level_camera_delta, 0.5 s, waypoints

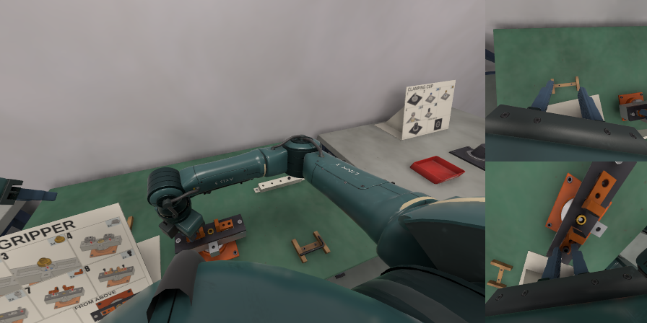R -152 457 194, -2 100 0, 86 2 -51, 21. L -488 322 225, 1 87 49, 100 -1 0, 48. Base. Head -17 43. Camera 1426, 0 68 73, 100 0 0

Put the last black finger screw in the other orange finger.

R504473503500498500503 B500500500
